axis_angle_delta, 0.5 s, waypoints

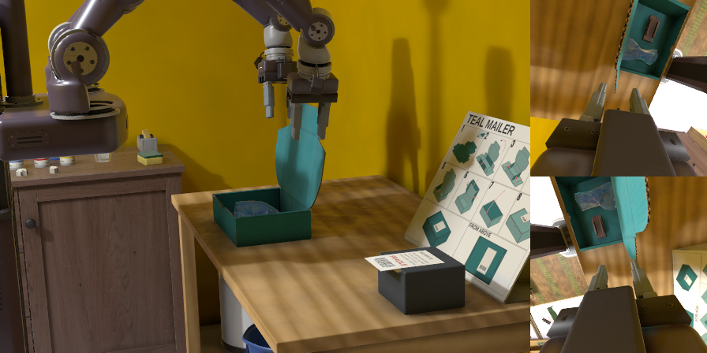R 511 -163 1021, -4 24 -97, 100 -3 -5, 44. L 535 141 1021, -7 -22 -97, -99 -10 10, 44. Base. Camera -13 -1885 1322, 24 95 -21, 97 -25 -4

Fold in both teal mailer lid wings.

right position: 3.4 1.2 -1.5; rotation: -0.12 0.53 -0.84 4.4; gripper: 4.4
left position: -0.2 -0.1 -1.2; rotation: -0.11 -0.05 0.99 4.0
base: 0.0 0.0 0.0
